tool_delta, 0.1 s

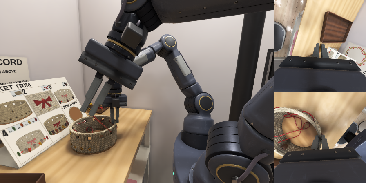R -102 260 602, 0 100 0, 95 0 30, 10. L -96 87 266, -48 87 -12, -87 -49 -10, 7. Base. Camera 347, 0 20 98, 100 -1 0

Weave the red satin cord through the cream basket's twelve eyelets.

R504500500500500496490 L495497503500503498493 B500500500
